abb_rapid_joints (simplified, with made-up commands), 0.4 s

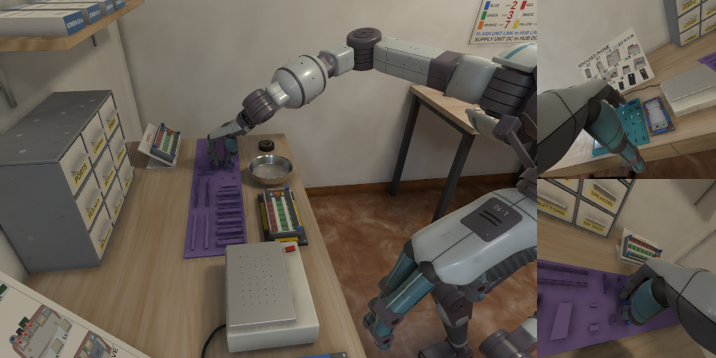R joints 138 77 -117 98 48 -60 78, 767 -621 30, 6 -5 -100, 76 -65 8, 14, tips 22 41 153, 33 75 155, 9 75 155. L joints 118 55 -58 127 66 -98 63, 665 189 271, 0 0 -100, -100 0 0, 119, tips 22 14 152, 30 -130 154, 6 -130 154. Torso joints 292. Base. Camera 925 360 621, -26 -79 -56, -95 31 0
T_ROB_R: MoveAbsJ [137.9,76.5,-116.5,98.1,48.5,-60.1,78.3], v10, fine, tool0;
T_ROB_R: g_MoveTo 13.7;
T_ROB_R: Set_thumb [21.9,40.6,153.1];
T_ROB_R: Set_index [33.5,74.8,154.7];
T_ROB_R: Set_middle [9.4,74.7,154.9];
T_ROB_L: MoveAbsJ [117.6,55.0,-58.5,126.6,66.2,-98.2,62.9], v10, fine, tool0;
T_ROB_L: g_MoveTo 119.0;
T_ROB_L: Set_thumb [21.5,13.6,151.9];
T_ROB_L: Set_index [29.9,-129.6,153.6];
T_ROB_L: Set_middle [5.8,-130.1,154.5];
Set_torso [292.4];
Set_base [0.0,0.0,0.0];

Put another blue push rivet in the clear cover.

T_ROB_R: g_MoveTo 2.6;
T_ROB_R: Set_thumb [21.4,45.8,153.1];
T_ROB_R: Set_index [33.5,68.1,154.8];
T_ROB_R: Set_middle [9.4,66.9,154.5];
